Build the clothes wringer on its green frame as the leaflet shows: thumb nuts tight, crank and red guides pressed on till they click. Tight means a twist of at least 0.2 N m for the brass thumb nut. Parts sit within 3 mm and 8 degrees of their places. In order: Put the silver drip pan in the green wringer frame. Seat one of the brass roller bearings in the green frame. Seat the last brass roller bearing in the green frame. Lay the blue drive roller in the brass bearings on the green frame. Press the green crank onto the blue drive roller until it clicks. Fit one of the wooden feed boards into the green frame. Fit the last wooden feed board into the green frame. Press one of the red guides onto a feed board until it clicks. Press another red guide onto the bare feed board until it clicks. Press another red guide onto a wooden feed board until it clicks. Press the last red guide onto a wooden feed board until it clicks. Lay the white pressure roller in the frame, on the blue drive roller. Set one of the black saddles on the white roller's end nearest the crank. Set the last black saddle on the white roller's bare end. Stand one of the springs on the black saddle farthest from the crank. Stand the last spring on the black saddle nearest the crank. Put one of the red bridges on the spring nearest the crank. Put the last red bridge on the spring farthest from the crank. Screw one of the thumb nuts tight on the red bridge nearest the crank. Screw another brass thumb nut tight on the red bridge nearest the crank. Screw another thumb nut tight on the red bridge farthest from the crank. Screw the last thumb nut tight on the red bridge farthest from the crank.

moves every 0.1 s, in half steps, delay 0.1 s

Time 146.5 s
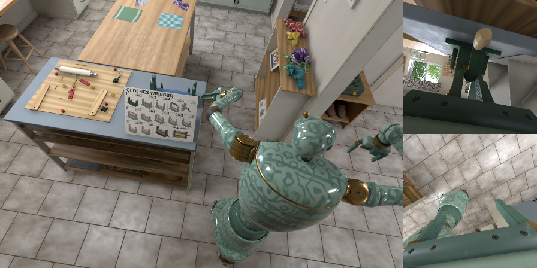C557 R725737389499600501592501462110e756704325 L528784512407534511488499401025e540745447

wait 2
L498498499
L496498500501498498500
L494500499
L491500499
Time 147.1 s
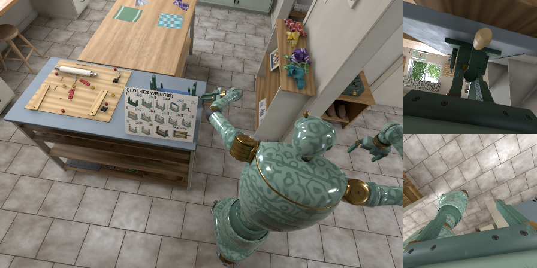C557 R725737389499600501592501462110e756704325 L527784512407535511488500401025e540745447

L490498501
L489498503
L488498500
L488498500
